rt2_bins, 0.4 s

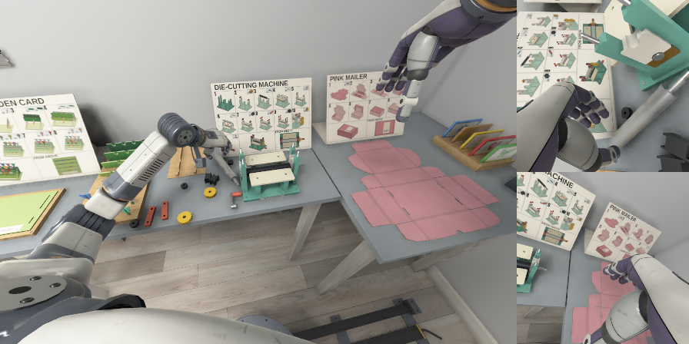R 481 -137 405, 0 0 -100, 100 0 0, 96, tips 15 -12 123, 21 106 124, 4 106 125, -13 107 122, -28 104 102. L 599 288 94, 31 27 -91, -71 70 -4, 40, tips 15 -19 125, 21 -75 126, 4 -74 125, -13 -75 122, -28 -77 109. Base. Camera 128 18 541, 67 16 -72, 23 -97 0

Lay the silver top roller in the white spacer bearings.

0 128 128 128 128 128 128 0 128 128 128 128 128 128 128 128 128 128 128 128 128 128 128 141 125 113 103 161 130 147 128 128 128 128 128 128 128 128 128 128 128 128 128 128 128 128 128 128
